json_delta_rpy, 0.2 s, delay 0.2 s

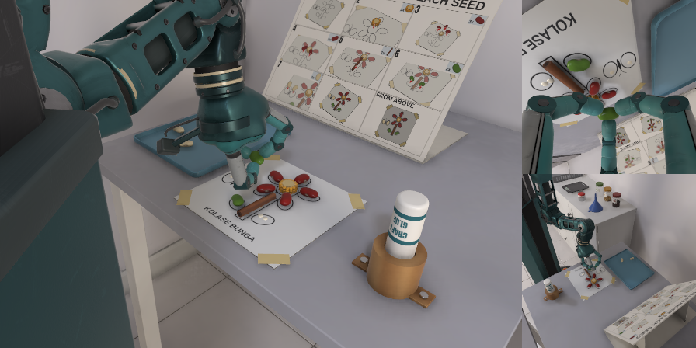R 344 -156 55, 48 -28 -83, 86 -5 51, 18, tips 0 -17 135, 15 9 135, -15 8 135. Base. Camera -205 -182 366, 85 3 -52, 5 -100 3

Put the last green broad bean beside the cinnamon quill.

{"arm": {"position": {"x": -12.3, "y": -1.5, "z": -0.8}, "rotation": {"roll": -1.9, "pitch": 4.6, "yaw": 6.5}, "grip": 0.02, "index": {"index_x": 0.1, "index_y": -1.0, "index_z": 0.1}}}
